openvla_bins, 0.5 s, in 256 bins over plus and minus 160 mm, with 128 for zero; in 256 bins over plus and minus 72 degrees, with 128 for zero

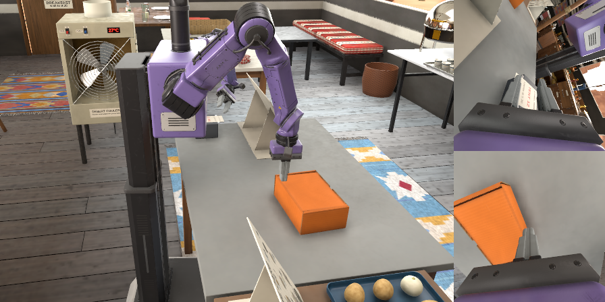R 185 82 1361, -2 89 45, -99 3 -10, 0. L -20 -210 2017, -17 68 -71, -65 -62 -44, 34. Base. Camera 842, 1 -89 -45

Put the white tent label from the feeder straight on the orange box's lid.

128 128 128 128 128 128 1 127 154 131 128 128 128 92 128 128 128
